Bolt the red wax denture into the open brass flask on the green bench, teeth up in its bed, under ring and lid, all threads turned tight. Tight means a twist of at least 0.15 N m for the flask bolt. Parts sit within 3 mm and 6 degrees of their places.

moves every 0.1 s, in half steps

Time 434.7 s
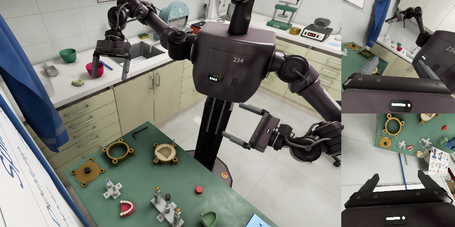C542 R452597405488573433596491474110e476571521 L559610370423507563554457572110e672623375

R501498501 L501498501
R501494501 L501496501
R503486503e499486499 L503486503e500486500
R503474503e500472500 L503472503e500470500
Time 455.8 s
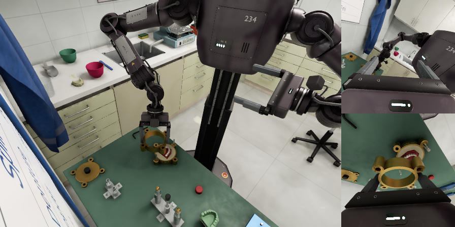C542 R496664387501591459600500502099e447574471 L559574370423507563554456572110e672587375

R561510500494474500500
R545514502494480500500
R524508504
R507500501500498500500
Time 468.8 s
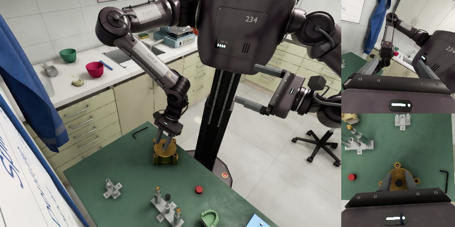C542 R498665381473591468428503570030e459552412 L560574370423507563555457572110e672588375

R435504438508528477500
R434508436508530477500
R435508438508530480500
R437506439510528481500
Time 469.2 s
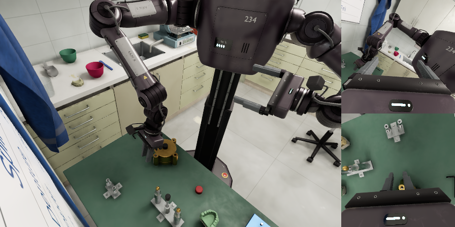C542 R484666366483596479447509584025e454550419 L559574370423507563554456572110e672588375

R437506439511528483500
R437506439511530483500
R437506439511530483500
R437508442511530486500
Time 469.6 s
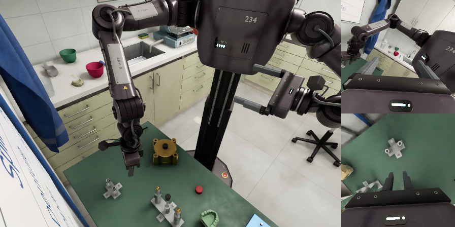C542 R469668352493599491468506595025e457553415 L559574370423507563554456572110e672588375

R440506445511528488500
R452504457511524491500
R467500468508516494500
R484498485503508497500
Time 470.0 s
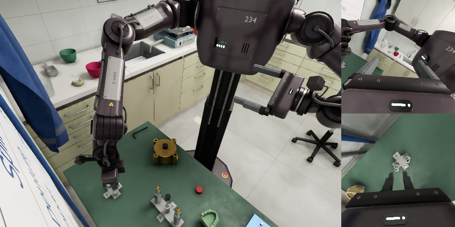C542 R459670341500600500485500599025e467559405 L559574370423507563554456572110e672588375

R494496497
hold
hold
hold
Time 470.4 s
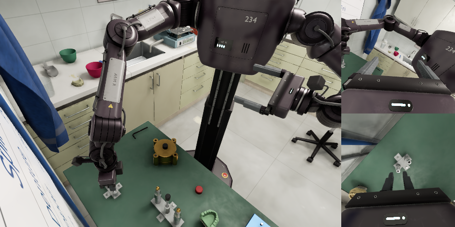C542 R458669341500600500486500599025e468559404 L559574370423507563554457572110e672588376

hold
hold
hold
hold
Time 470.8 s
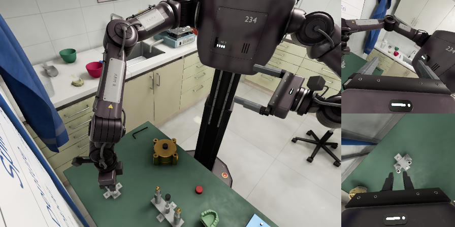C542 R458670340500600500486500599025e468559404 L559574370423507563554456572110e672588375

hold
R500498506
R500498506
hold
hold
